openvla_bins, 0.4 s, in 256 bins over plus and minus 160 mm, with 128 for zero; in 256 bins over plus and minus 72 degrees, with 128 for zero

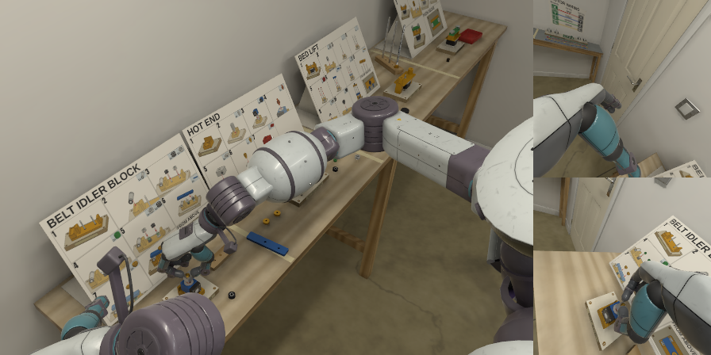R -188 234 1151, 1 75 66, -100 4 -2, 4, tips 24 41 133, 27 75 135, 9 54 93. L -287 220 651, -42 3 91, 74 -56 36, 119, tips 21 14 152, 30 -130 154, 6 -130 154. Base. Camera 1017, 0 -76 -65

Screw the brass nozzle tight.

127 130 129 128 98 102 8 128 128 128 128 128 128 128 128 128 128 128 128 128 128 128 255 128 128 128 128 128 128 128 128 128 128 128 128
